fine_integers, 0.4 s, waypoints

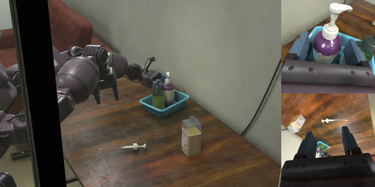R 700 129 360, 14 17 -98, -91 -36 -19, 56. L 724 806 112, 97 -18 -18, -19 -98 -1, 77. Camera 1289 -1254 1115, -28 85 -44, 95 31 -1
69984,12935,36021,-24179,16348,-310,5618,72380,80558,11155,23233,-2346,19333,7739

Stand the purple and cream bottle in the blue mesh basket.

69961,12950,36032,-24165,16353,-382,5618,66694,81605,17079,23345,-2362,19430,7739
